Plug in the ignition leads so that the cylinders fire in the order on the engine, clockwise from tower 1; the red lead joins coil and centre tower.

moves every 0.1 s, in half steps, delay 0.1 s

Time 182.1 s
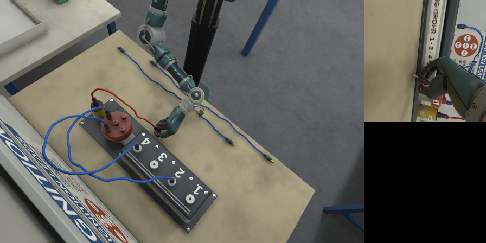C564 R500724344419558498495490401027t515526624i523568625m506568625r490540561l478539555e488675430

Rr500500502l500500502
Rr500500502l500500502
hold
R502500501l501500502
R499500502
R497502500
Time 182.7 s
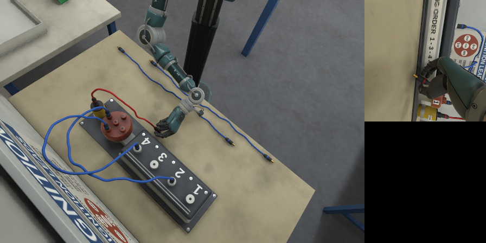C564 R500724344418558498495490401027t515526624i523568625m506568625r490540566l478539559e488675430

R496502502
R499502502
hold
R502500501
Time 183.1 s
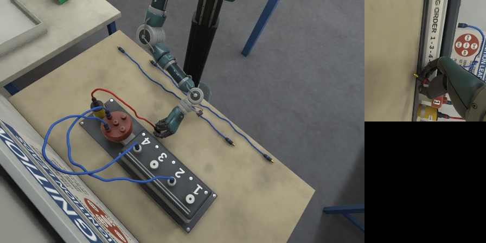C564 R499725344418558498495490401027t515526624i523568625m506568625r490540566l479539560e488675430

Rt500502500i500498500m500497500
Rt500504500i500496500m500495500
Rm500495500
Rt500504500i500496500m500495500
Rt500503500i500496500m500495500
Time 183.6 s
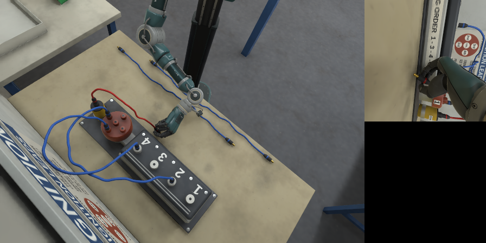C564 R499725344419558498495490401020t515529624i523565625m506564625r490540566l479539560e488675430

Rt500503500i500496500m500495500
Rt500503500i500496500m500495500
Rt500499500m500499500
Rt501510497i500496498m500496497r500500499l500500499
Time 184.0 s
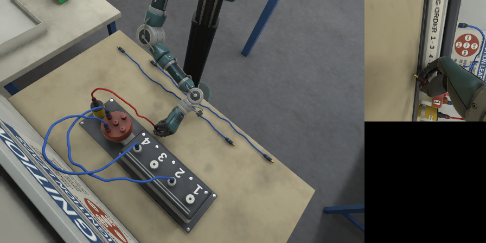C564 R499725344418558498495490401014t515531624i523561625m506559626r490540566l479539560e488675430

Rt502521493i499492497m499491495r500500497l500500497
Rt503529488i498489495m499488493
Rt503526489m499488494r500500497l501501497
Ri498487495m499487494r500500497l501501498
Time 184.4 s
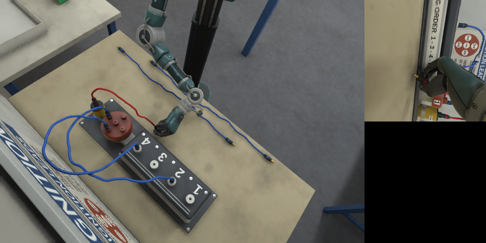C564 R499725344419558498495490401010t515534624i524560625m506558625r490540563l479539557e488675430

Rl501501498
Rr500500497l500500498
hold
Rr500501497l500500498
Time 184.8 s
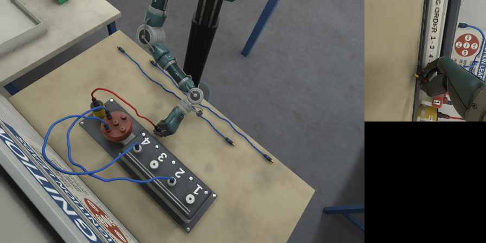C564 R499725344418558498495490401009t516534623i524560625m506558625r490540560l479540554e488675430

hold
hold
R502482501t502525490r500501498l500501499e492494494
R502464501499502502500e486490492
R502440501501502506500
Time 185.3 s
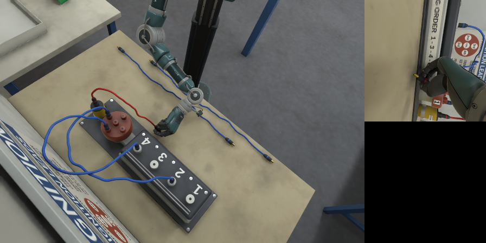C564 R499724344418558498495490401009t516534623i524560625m506558625r490541557l478541552e487674430

R502426501502504511500
R503406500504508518500
R501394498506510522500
R491386496508510526500
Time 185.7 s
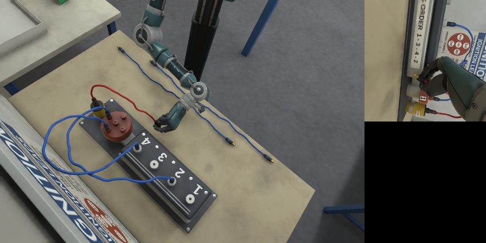C564 R498710344415552501493491401009t515534624i524559625m506558625r490542556l478541552e485672427

R473390493508510526500e485464459
R449402488508510526500e472460464
R427418484508510526500e461460472
R411436482508510526500
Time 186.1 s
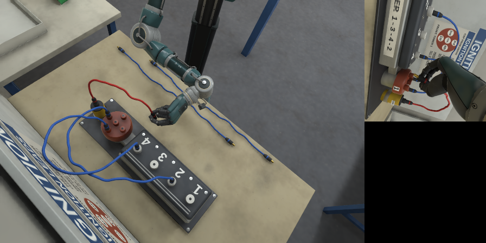C564 R493687342407536509488494401009t515534624i524559625m506558625r490542556l478541552e482665420

R401454480508510526500
R397476482508508526500
R402498488508508523500
R422522498507506518500
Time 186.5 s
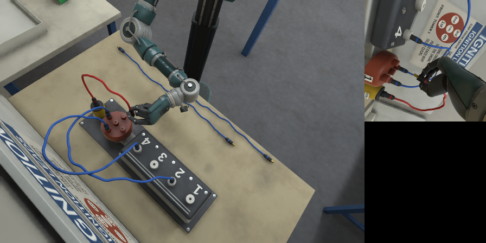C564 R473677338403519518482498402009t515534624i524559625m506558625r490542556l478541552e473659417

R446538503506504512500
R468538506502500507500
R481528506
R491514506
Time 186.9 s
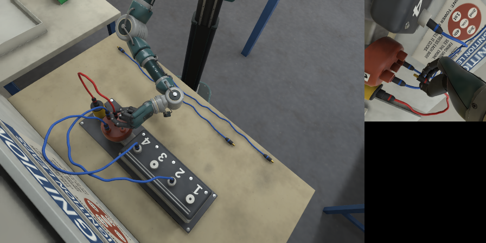C564 R460682338403509521479500402009t515534624i524559625m506558625r490542556l478541552e470659420

R499504504500500500500
R503498502
hold
hold
hold
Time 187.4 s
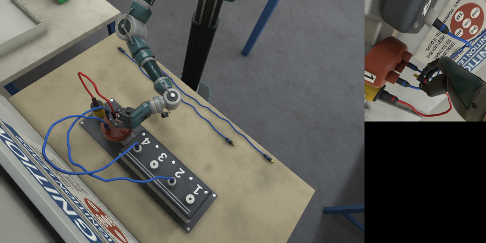C564 R458684339403508521479500402009t515534624i524559625m506558625r490542556l478541552e470659421

R502504501
R502510501501500498500
R502516504502500497500e501498498
R502516504502500497500
R499516504504500498500
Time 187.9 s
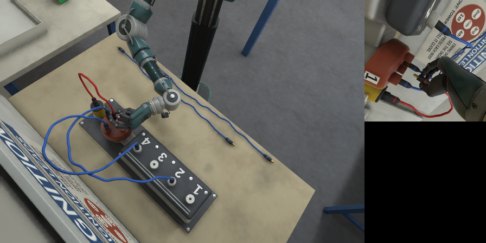C564 R458686339403510521479501402009t515534624i524559625m506558625r490542556l478541552e470660421

R500516503504500498500
R500514503502500497500
R502510501
hold
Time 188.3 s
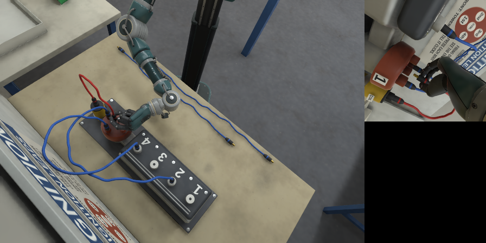C564 R458690339403511521479504402009t515534624i524559625m506558625r490542556l478541552e471660421

R503500502
hold
hold
R500502503
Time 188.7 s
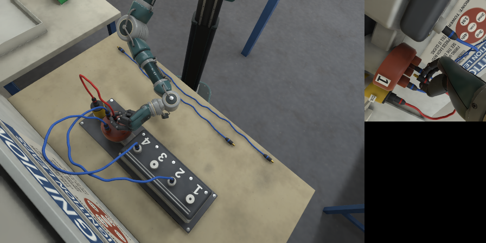C564 R458691339403511521479504402009t515534624i524559625m506558625r490542556l478541552e471660421

R499508502
R500510503i497486495r499501499l500501499
R503510502
hold
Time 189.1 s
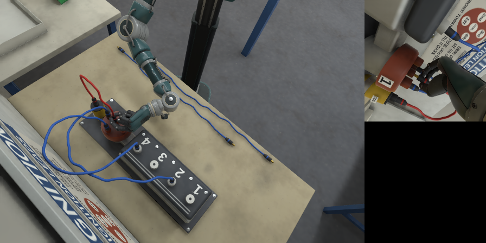C564 R458692339403511521479504402009t515534624i524559625m506558625r490542556l478542551e471661421

hold
R502500501
hold
R502502501t504529487i498484493m500486493
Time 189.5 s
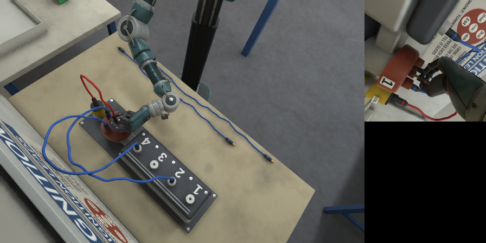C564 R458693339403511521479504402009t515534624i523559625m505558625r489543556l478542551e472661421

R503510502498500499500t504532485i497483493m500484492
R502518504496500499500
R504520505494500498500t505532485
R504516505494500498500m496485492
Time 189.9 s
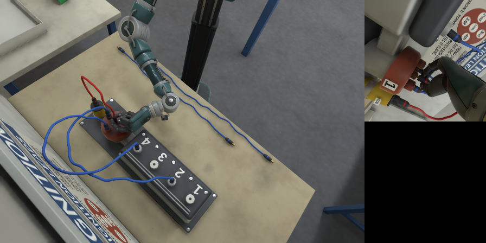C564 R458694339403512521479501402008t513535623i522559625m509558625r489543556l478542551e472661421

R502520507497500498500m496484492
R502522507497500498500
Rt510530486m500483491
R504512505
